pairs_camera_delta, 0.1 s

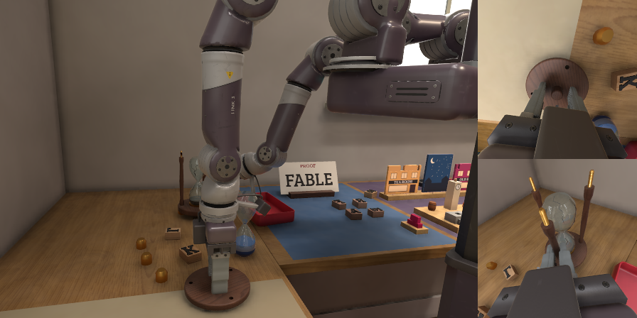R -89 75 891, -78 38 50, 47 -16 87, 12. L -40 224 570, -3 98 21, -20 -21 96, 45. Base. Camera 365, 3 -98 -21

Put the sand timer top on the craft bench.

R: position x=+0 y=+1 z=+1 rotation rx=-0.1 ry=+0.0 rz=+0.0 grip=-12 | L: position x=+0 y=+0 z=+0 rotation rx=+0.1 ry=+0.1 rz=+0.1 grip=+1 | base forward=+0 left=+0 turn_left=+0.0
